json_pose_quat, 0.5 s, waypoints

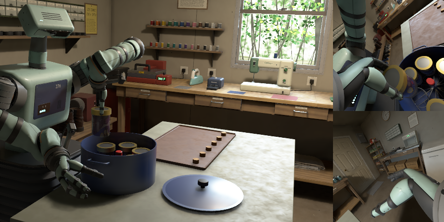R 555 -426 208, 92 18 -34, 19 -98 0, 81, tips 13 -10 103, 20 86 105, 5 88 105. L 316 10 273, 0 1 -100, 57 -82 -1, 66, tips 12 0 106, 20 -80 107, 5 -79 105. Base. Camera 979 -1097 571, -34 91 -23, 93 35 5
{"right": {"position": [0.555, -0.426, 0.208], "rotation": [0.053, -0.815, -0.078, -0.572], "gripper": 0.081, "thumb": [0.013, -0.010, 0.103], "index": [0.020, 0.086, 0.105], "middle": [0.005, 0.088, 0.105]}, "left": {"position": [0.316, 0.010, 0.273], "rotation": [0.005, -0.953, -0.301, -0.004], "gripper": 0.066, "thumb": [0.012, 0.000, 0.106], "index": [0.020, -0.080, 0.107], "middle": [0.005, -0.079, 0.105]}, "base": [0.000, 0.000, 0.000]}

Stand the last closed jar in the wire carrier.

{"right": {"rotation": [0.053, -0.816, -0.078, -0.570], "thumb": [0.013, -0.011, 0.103], "index": [0.020, 0.088, 0.105]}, "left": {"position": [0.304, -0.009, 0.166], "rotation": [0.002, -0.952, -0.306, 0.000], "gripper": 0.052, "thumb": [0.012, -0.031, 0.105], "index": [0.019, -0.068, 0.108], "middle": [0.005, -0.060, 0.103]}}
